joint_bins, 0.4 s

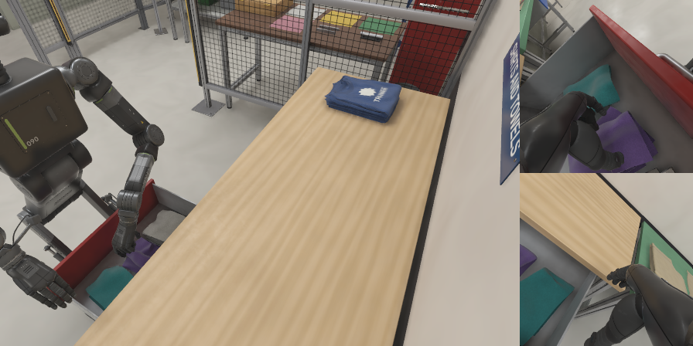R joints 43 82 -77 137 21 -57 76, 323 -293 883, 0 0 -100, 100 1 0, 96, tips 15 -12 123, 21 106 124, 4 106 125, -13 107 122, -28 103 103. L joints 27 16 -67 92 -137 65 151, 287 -36 704, 0 19 -98, 0 98 19, 46, tips 15 -5 124, 15 -88 125, 6 -44 74, -10 -40 66, -21 -39 60. Torso joints 346. Base. Camera 1028 -361 1761, -33 61 -72, 88 47 0

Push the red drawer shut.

128 128 128 128 128 128 128 254 128 128 128 128 128 128 128 128 128 128 128 128 128 128 128 128 141 140 157 136 136 137 122 128 128 128 128 128 128 128 128 128 128 128 128 128 128 128 128 128 128 128
